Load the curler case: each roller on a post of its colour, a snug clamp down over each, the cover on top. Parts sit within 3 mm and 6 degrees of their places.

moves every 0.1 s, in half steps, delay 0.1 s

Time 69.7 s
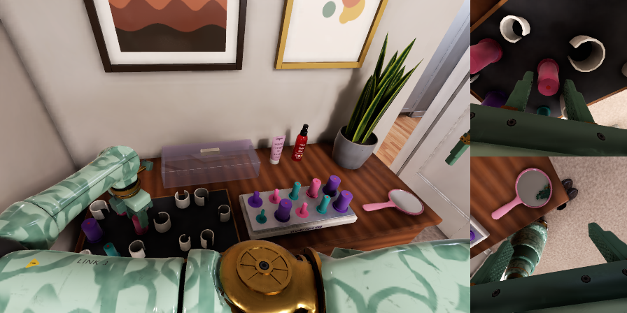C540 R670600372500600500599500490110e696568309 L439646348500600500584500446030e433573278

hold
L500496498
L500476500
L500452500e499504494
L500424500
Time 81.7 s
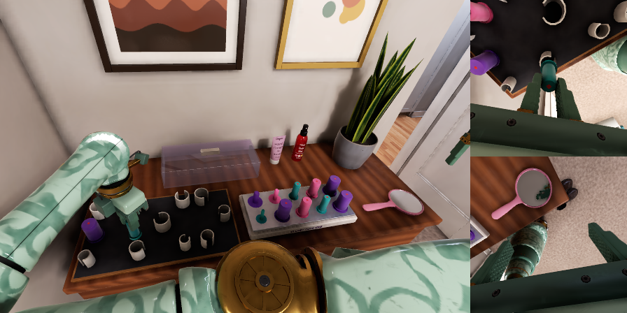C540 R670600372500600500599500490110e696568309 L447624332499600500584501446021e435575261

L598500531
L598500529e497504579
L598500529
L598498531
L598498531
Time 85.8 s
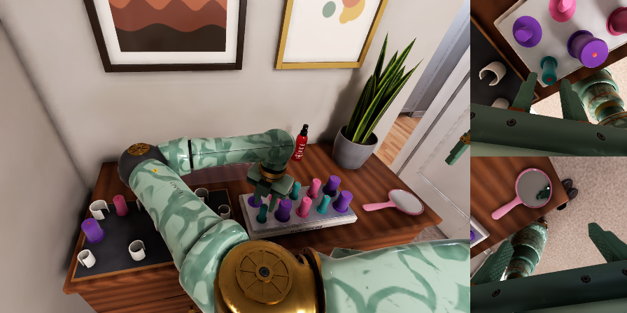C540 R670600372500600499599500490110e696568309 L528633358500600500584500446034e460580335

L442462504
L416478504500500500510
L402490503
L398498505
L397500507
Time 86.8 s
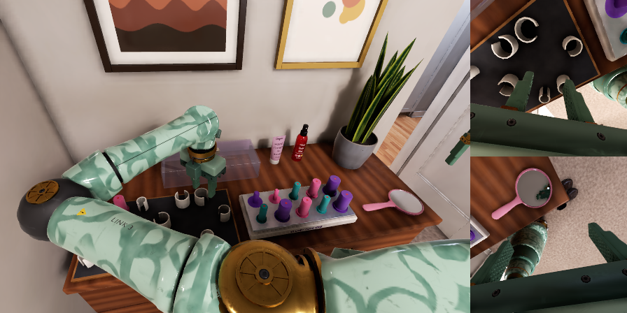C540 R670600372500600500599500490110e696568309 L482624360501600500584500446044e438575303

L399498507
L399500507
L397500507
L397500507
L399500507
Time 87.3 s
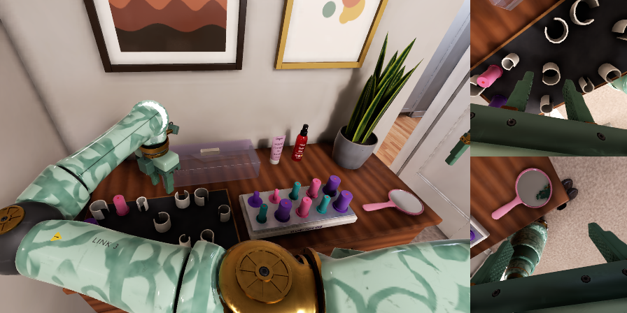C540 R670600372500600500599500490110e696568309 L453624362501600500584500446044e435575292

L399502507
L399508507
L412524507
L432546507
L454556506
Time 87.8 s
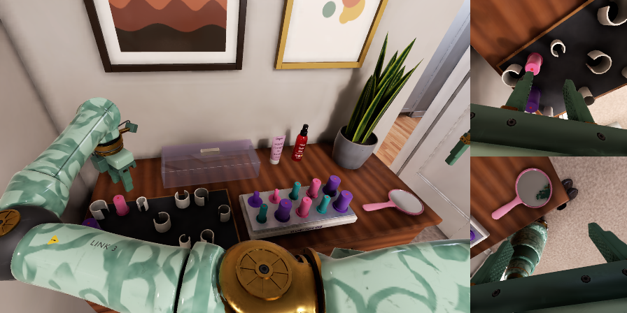C540 R670600372500600500599500490110e696568309 L426627363501600500584499446044e435575292

L479550503
L496534501
hold
L502502500
hold
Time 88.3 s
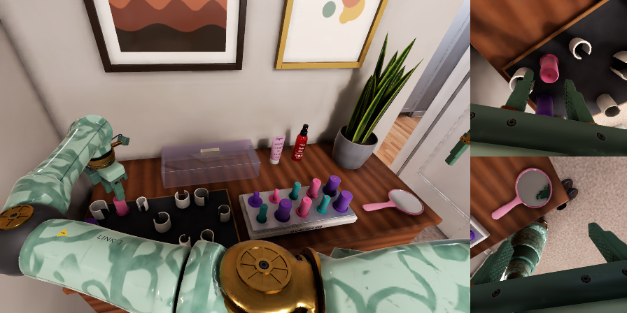C540 R670600372500600500599500490110e696568309 L419637364500600500584500446044e435576293

hold
hold
hold
L502500500
L504500501
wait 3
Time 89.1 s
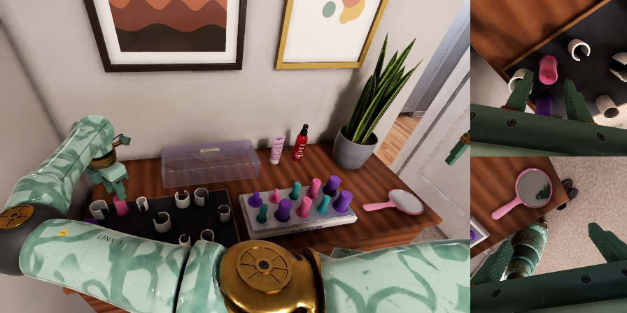C540 R670600372500600499599500490110e696568309 L420637364500600500584500446044e435576293

L498508498
L499518496
L499526496
L500532498
L500528500
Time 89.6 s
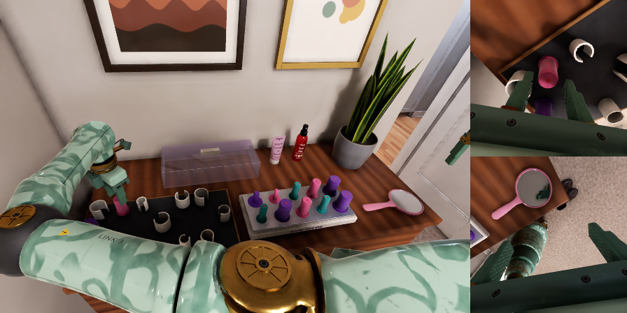C540 R670600372500600500599500490110e696568309 L419642363500600500584500446044e435577293

L500518500
L500508498
hold
hold
L500498500498500500460
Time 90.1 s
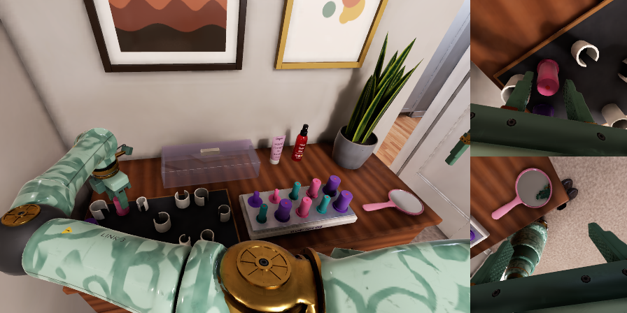C540 R670600372500600500599500490110e696568309 L419646363500600500584501446044e435577294

L500498500498500500460
L500500500500500500471
hold
L500496498
L500476500
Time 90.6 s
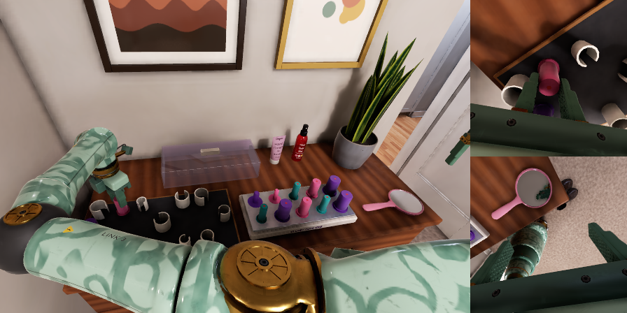C540 R670600372500600500599500490110e696568309 L419646363500600500584500446029e435578294

L502452500
L508432499
L518418501
L548428504
L578448507
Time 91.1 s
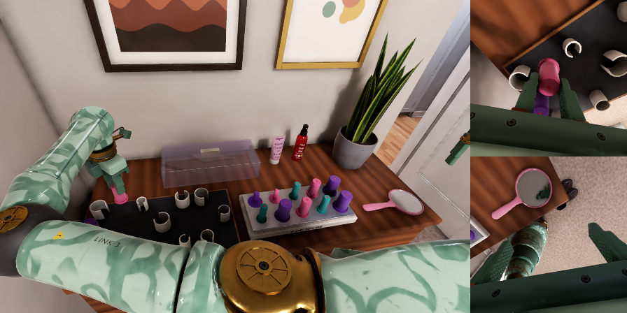C540 R670600372500600500599500490110e696568309 L423629364500600500584500446029e435576293

L596468510
L604484512
L607494512
L610498511
L610500511e510500536
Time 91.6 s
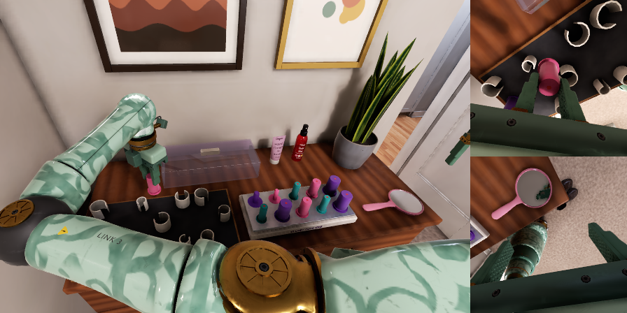C540 R670600372500600499599500490110e696568309 L450623367499600500584500446029e436575296

L608500510e513496543
L606500510
L606500510
L606500510
L606500510
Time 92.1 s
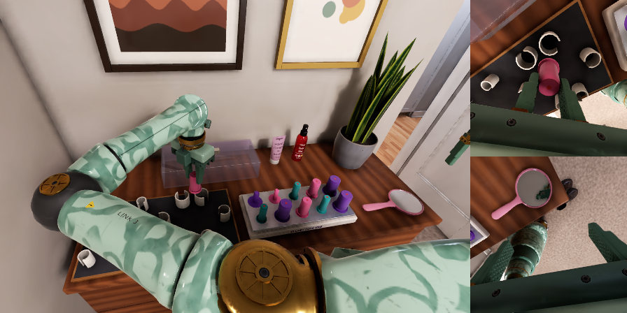C540 R670600372500600499599500490110e696568309 L480623371500600499584500446029e440576309

L606498510
L605498512
L605498512
L604500510
L604500510
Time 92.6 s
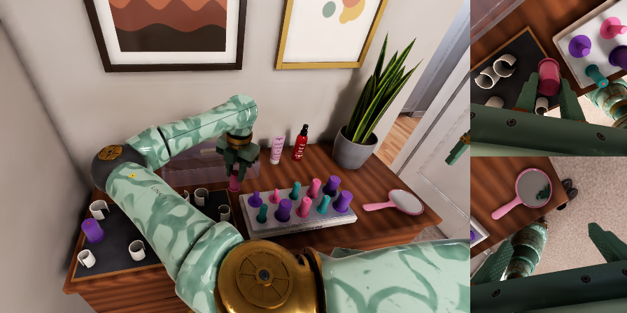C540 R670600372500600499599500490110e696568309 L509623374500600499584500446029e452576328

L604500510
L602500511
L596502510502500498500
L574508507
L546510504
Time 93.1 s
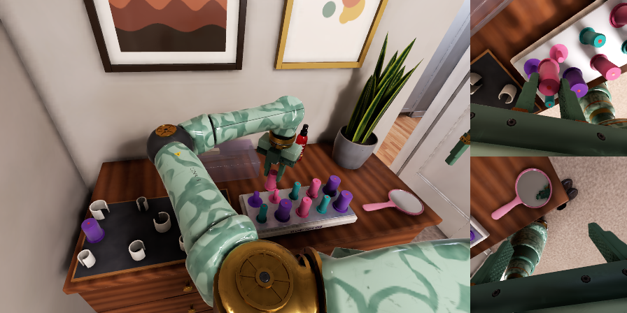C540 R670600372500600499599500490110e696568309 L537624377500600500584500446029e472574344

L520506501
hold
hold
hold
hold
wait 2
